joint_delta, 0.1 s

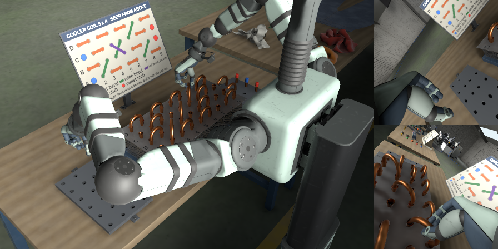R joints 138 8 0 101 -29 -20 -36, 516 -121 1050, -17 9 -98, 68 74 -5, 7, tips 12 15 106, 16 35 98, 4 35 95, -8 28 56. L joints 151 75 46 114 69 2 -55, 468 379 1114, -1 1 -100, -100 1 1, 18, tips 13 -4 104, 16 -35 98, 4 -35 94, -8 -27 57. Torso joints 802. Base. Camera -284 782 1838, 51 -59 -63, -75 -66 0

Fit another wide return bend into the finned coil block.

R491495501494504499502493t500507499i500498499m500497498r500500501 L500500500499500500499499t500500500i500500500m500500500r500500500 B500500500
